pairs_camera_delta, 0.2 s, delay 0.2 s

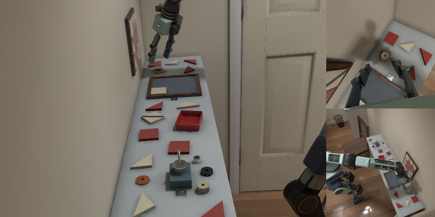R -15 -212 1412, -21 71 67, 71 -35 60, 72. Base. Camera 518, -8 -89 -44

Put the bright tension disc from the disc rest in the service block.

position x=-3 y=-2 z=+20 rotation rx=+1.3 ry=+1.5 rz=+1.4 | base forward=+0 left=+0 turn_left=+0.0
